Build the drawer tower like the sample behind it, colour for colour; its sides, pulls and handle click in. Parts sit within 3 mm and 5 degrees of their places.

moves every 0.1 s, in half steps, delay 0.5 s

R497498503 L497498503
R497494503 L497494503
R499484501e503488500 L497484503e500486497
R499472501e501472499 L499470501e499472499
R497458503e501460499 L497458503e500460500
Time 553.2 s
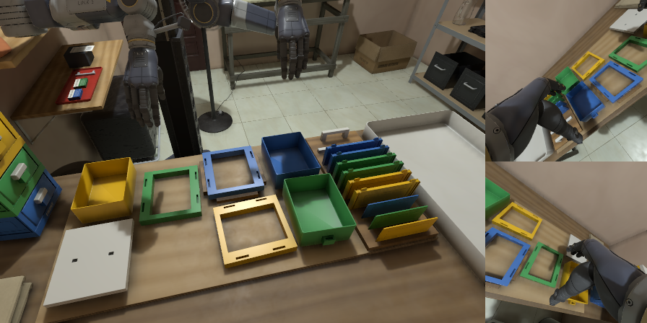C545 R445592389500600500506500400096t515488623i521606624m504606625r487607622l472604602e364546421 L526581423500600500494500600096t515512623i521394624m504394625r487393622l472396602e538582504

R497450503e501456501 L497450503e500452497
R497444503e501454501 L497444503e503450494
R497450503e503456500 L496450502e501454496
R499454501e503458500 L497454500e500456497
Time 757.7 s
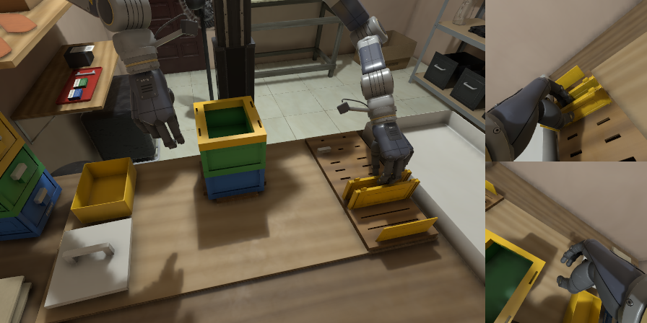C545 R459589359507597525521523405028t515525624i524568626m506568625r490541565l479538559e388523417 L588632365504598483479518596016t515469625i524437625m506438626r490460566l478461559e601583476

R406540481502498507500e491524516 Lm500500501
R407542482500498506500e493528513
R410546482500500506500e496532510
R420558483500500506500e503538500
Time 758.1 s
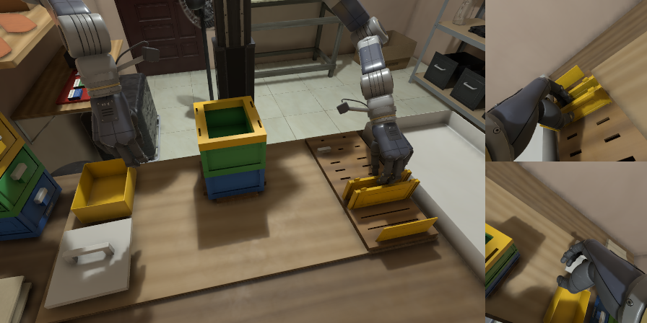C545 R439598354502596527520526405028t515525624i524568626m506568625r490540566l479539560e382527424 L588632365504598483479518596016t515469625i524437625m506438625r490460566l478461559e601583476

R433570487500498506500e508542491
R456574492e511544491
R479570497500500503500e514542488
R492552500e511528491
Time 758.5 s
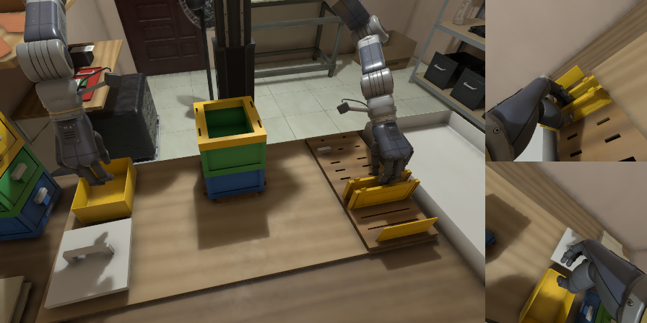C545 R418608350498596528520528406028t515525624i524568626m506568625r490540566l479539560e380533428 L587632365504598483479518596016t515469625i524437625m506438625r490460566l478461559e601582476

R497530503
R500512503
hold
hold
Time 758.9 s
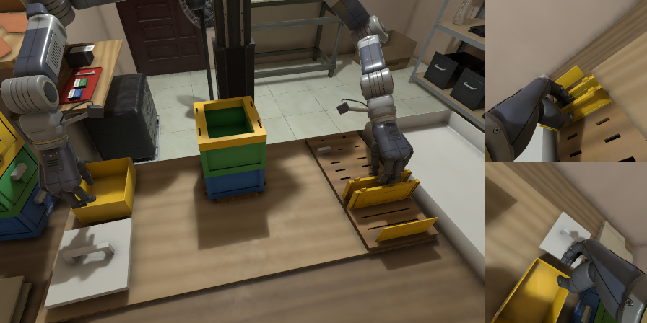C545 R405623347495596529520529406028t515525624i524568626m506568625r490540566l479539560e381542428 L587632365504598483479518596016t515469625i524437625m506438626r490460566l478461559e601582476

hold
hold
hold
R501496501 L502500504
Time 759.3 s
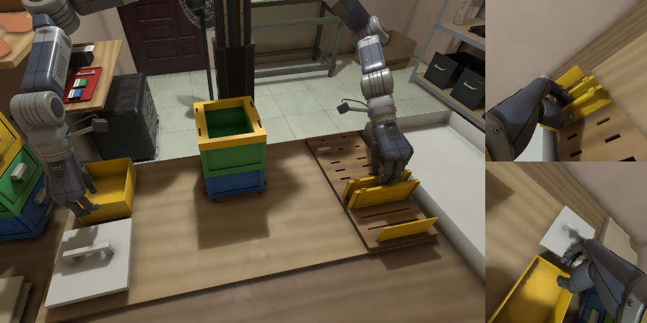C545 R404629347494596529520529406028t515525624i524568626m506568625r490540566l479539560e382546427 L587632365504598483479518596016t515469625i524437625m506438626r490460566l478461559e601582476

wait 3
R501498501t500502500i500498500m500499500 Lt500495500i500505500m500505500
Rt500508499i499495499m500496499r500501499l500501499
Rt500502500i500497500m500499500r500501500l500501500 Lt500495500i500506500m500506500
Rt501509498i500494499m500496499r500500499l500500499 Lt500495500i500506500m500506500
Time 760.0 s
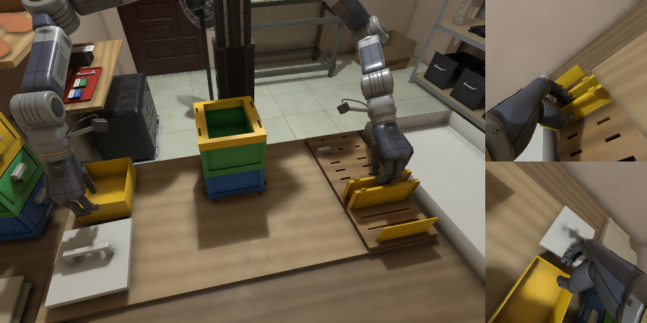C545 R405629346494596528520529406028t515525624i524568626m506568625r490540566l479539560e382546427 L588632365504598483479518596016t515469625i524437625m506438626r490460566l478461559e601583476

Rt500498501i500501500m500500501r500500501l500500501 Lt500499500i500506500m500503500
Ri500502500 Lt500496499i499502499m500502499
Lt501488496i498505498m499505497r500500498l501499499
Lt502480492i498507496m499508495r500500497l501499497
L501492501t502478491i498509496m499509495r500500497
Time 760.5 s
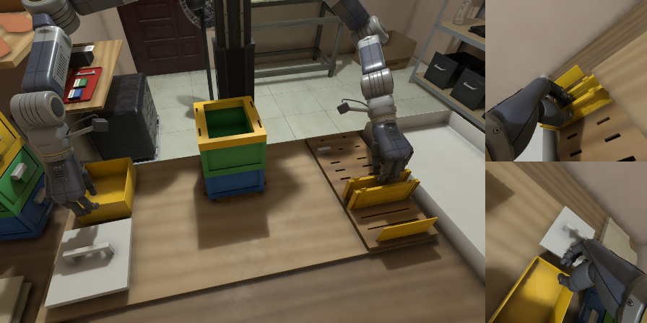C545 R405629346494596528520529406020t515530624i523564625m506566625r490541565l478540559e382546427 L588632365504598483479518596006t515464625i524443626m506443626r490460566l478461559e601583476

L500482503i498510496m500510495r500500497l501500497
L499462501t502480492r500500497
L497442503500502500500r500500497l500500498
L486422506501508499500r500500497l500500498
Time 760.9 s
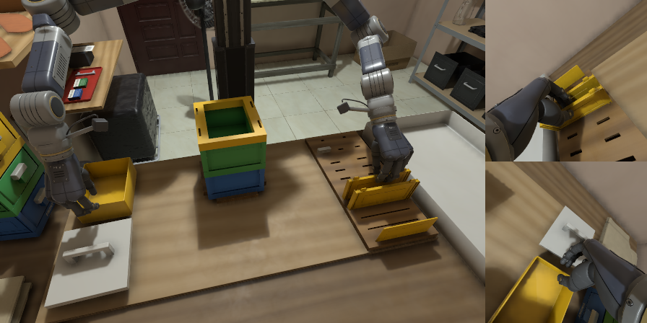C545 R405629346494596528520529406022t515529625i524565625m506566626r490541566l478539560e382546427 L588632365504598483479518596004t515464625i524445626m506445626r490460565l479461559e602582476

L474408511501516499500e535454489
L455410516500526500500r500499497l500499498e538446489
L443426521501532501500e531452490
L434442524503538500500
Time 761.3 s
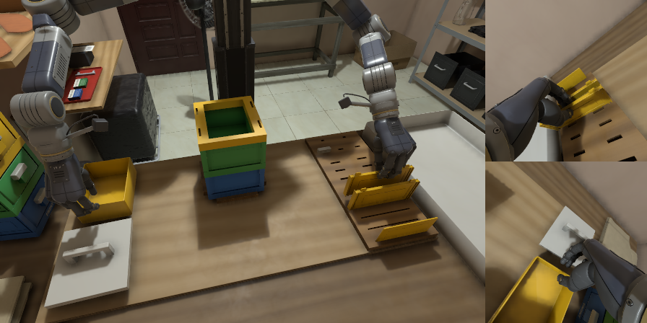C545 R405629346494596528520529406022t515529625i524565625m506566626r490541566l478539560e382546427 L587626365504598483479518596002t515462624i524445625m507445625r490460561l479461555e602581476

L432450524501540499500r499499499l500499499
L433452522501538499500
L434454524503538500500
L434454524501538501500t503480492m498511495r500499499l500499499
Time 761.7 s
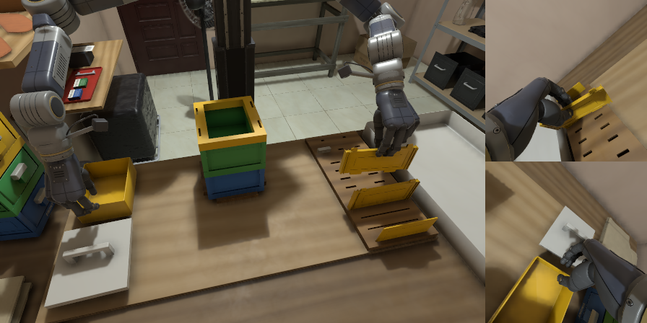C545 R405629346494596528520529406022t515529625i524565625m506566626r490541566l478539560e382546427 L580608367502598483494517598002t515462624i524445625m508445625r491459558l479460553e609573474

L432454524501538501500e510466474
L433454522501538499500e507462466
L433454522501538499500e503466462
L433454522501538501500e497472459
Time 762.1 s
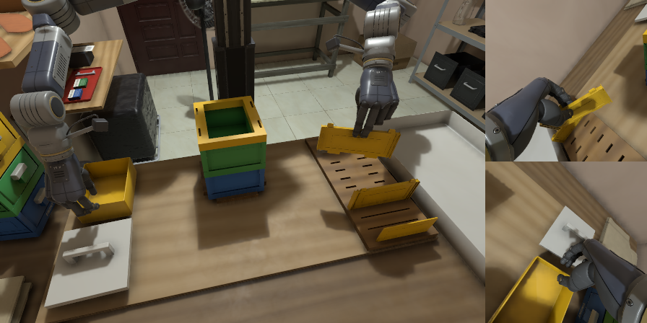C545 R405629346494596528520529406022t515529625i524565625m506566626r490541566l478539560e382546427 L565597372498599484522516596002t515462624i524445625m508445625r490458557l478459552e613565472

L434454524501538501500e493474458
L434454524503538500500
L434454524501538499500
L433454522500538500500
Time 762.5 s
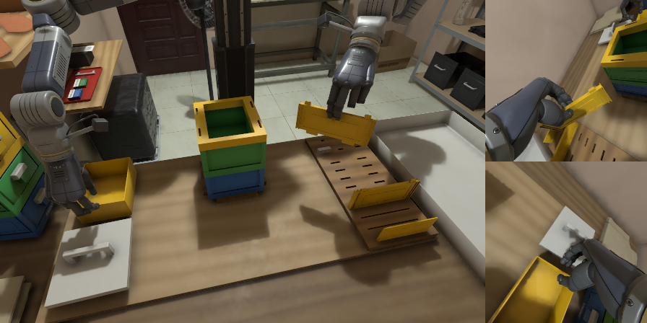C545 R405629346494596528520529406022t515529625i524565625m506566626r490541566l478539560e382546427 L550588377495599487549514586002t515462624i524445625m507445625r490458556l478458551e615557466

L433454522501538501500
L433454522503538500500e472470442
L433454522503538500500
L433466522501538499500
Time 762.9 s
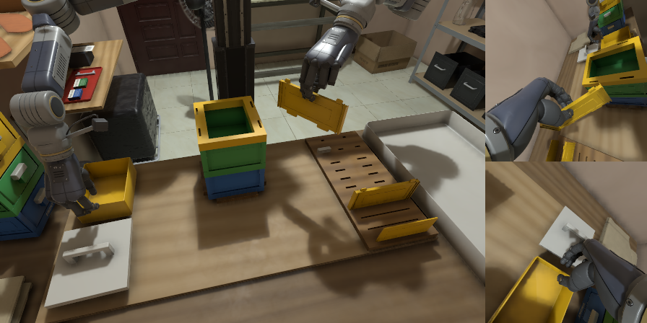C545 R405629346494596528520529406022t515529625i524565625m506566626r490541566l478539560e382546427 L535578382492599490572513569002t515462624i524445625m507445625r490458556l478458551e614551457

L434486524500538500500
L446514521501530501500
L468546514501518501500e478524485
L486556509500510500500
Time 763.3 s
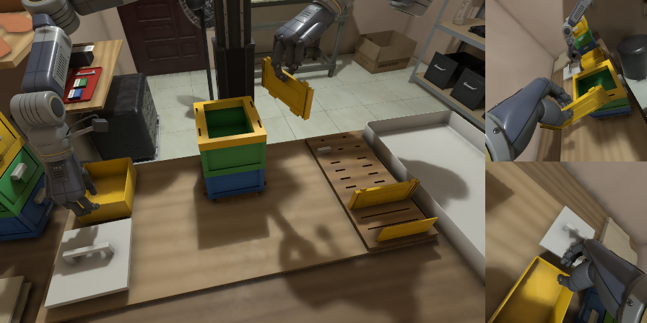C545 R405629346494596528520529406022t515529625i524565625m506566626r490541566l478539560e382546427 L520568386490599494588512545002t515462624i524445625m507445625r490458556l478458551e609545445

L499542504
L503524503
L503514503
L500508503
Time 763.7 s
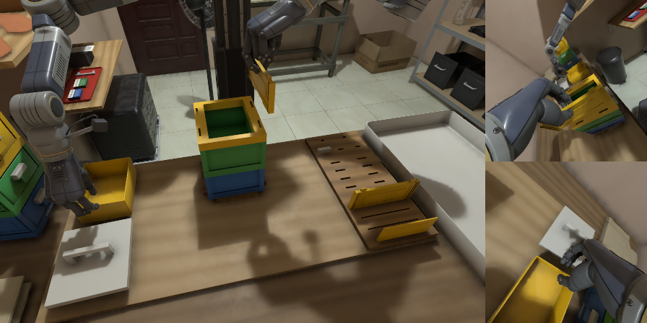C545 R404629346495596528520529406022t515529625i524565625m506566626r490541566l478539560e382546427 L507568390489599498597511522002t515462624i524445625m507445625r490458556l478458551e601544434

hold
L503500503
hold
hold
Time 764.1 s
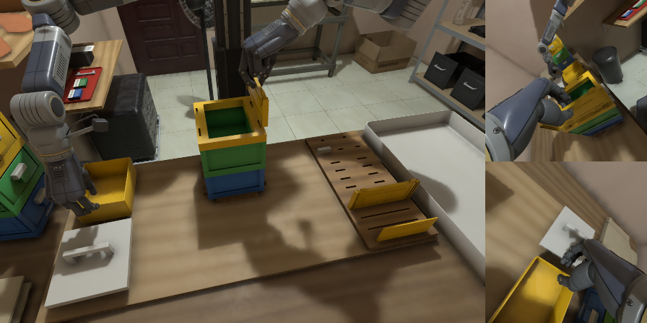C545 R405629346494596528520529406022t515529625i524565625m506566626r490541566l478539560e382546427 L506576390489599498597511520002t515462624i524445625m507445625r490458556l478458551e600549434

hold
L502500504499500501500
L502504504497500503500
L502506504
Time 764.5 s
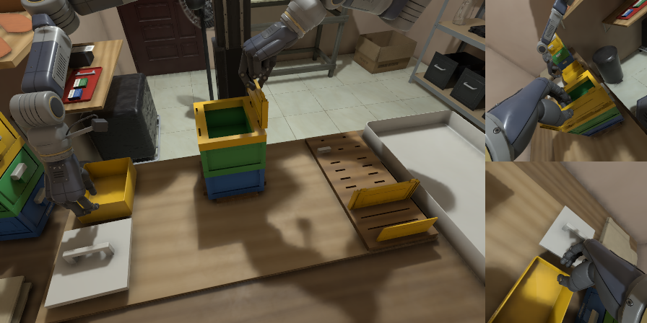C545 R404629346495596529520529406022t515529625i524565625m506566626r490541566l478539560e382546427 L506577390489599498597511520002t515462624i524445625m507445625r490458556l478458551e600550435

L502506504
L502508504
L502512504
L503514503
L501512501
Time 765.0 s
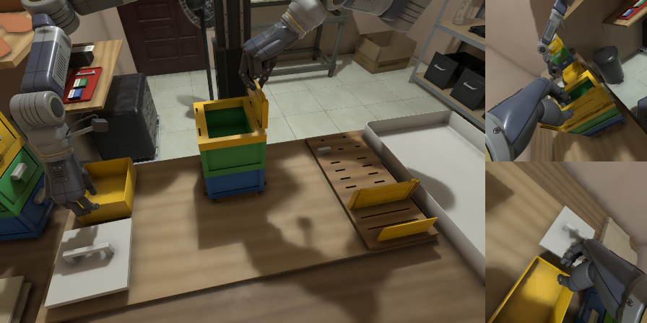C545 R405629346495596528520529406022t515529625i524565625m506566626r490541566l478539560e382546427 L506577390488599497597512520002t515462624i524445625m507445625r490458556l478458551e600551436

L501506501
hold
hold
L502488504
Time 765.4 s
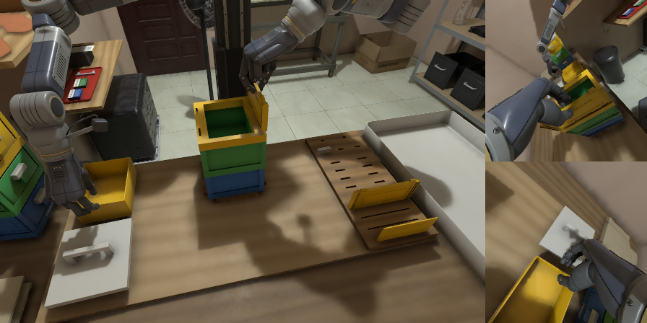C545 R405629346494596528520529406022t515529625i524565625m506566626r490541566l478539560e382546427 L506580391488599497597512520002t515462624i524445625m507445625r490458556l478458551e600552436

L500474503
L493458502e497470483
L482448499e489460474
L454454493
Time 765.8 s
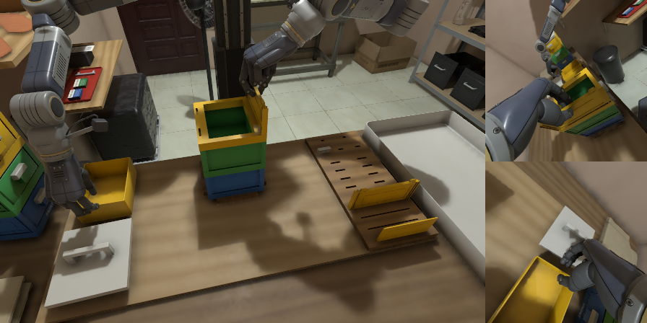C545 R405629346494596528520529406022t515529625i524565625m506566626r490541566l478539560e382546427 L506581391488599497597512520002t515462624i524445625m507445625r490458556l478458551e600554437

L429470489t501480492m499510495r500499499
L412482484
L402488483e426470445
L403492484500498500500
